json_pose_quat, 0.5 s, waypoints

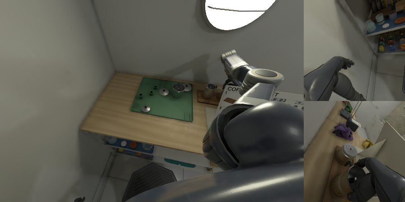R 342 -728 911, -1 -1 -100, -86 -50 1, 62, tips 8 8 124, 25 84 126, 7 85 125, -10 44 56, -22 42 51. L 140 363 602, 0 0 -100, -100 -10 0, 96, tips 15 12 123, 21 -106 124, 4 -106 125, -13 -107 122, -28 -104 102. Base. Camera 99 -32 1455, 55 -25 -80, -41 -91 0
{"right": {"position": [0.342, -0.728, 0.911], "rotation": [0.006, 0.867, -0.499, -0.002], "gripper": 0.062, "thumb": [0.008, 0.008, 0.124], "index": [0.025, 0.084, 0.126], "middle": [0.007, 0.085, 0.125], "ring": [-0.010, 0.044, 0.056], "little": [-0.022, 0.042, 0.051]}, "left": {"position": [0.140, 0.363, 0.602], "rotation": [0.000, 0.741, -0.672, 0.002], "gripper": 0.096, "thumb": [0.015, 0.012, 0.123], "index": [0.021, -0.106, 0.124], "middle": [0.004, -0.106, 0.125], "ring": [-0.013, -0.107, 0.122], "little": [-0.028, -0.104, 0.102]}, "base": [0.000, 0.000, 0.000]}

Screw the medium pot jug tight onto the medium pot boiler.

{"right": {"position": [0.342, -0.727, 0.911], "rotation": [0.004, 0.866, -0.500, 0.000], "gripper": 0.065, "thumb": [0.008, 0.005, 0.124], "index": [0.025, 0.086, 0.126], "middle": [0.007, 0.087, 0.125], "ring": [-0.010, 0.044, 0.055], "little": [-0.021, 0.042, 0.051]}, "left": {"position": [0.140, 0.363, 0.601]}}
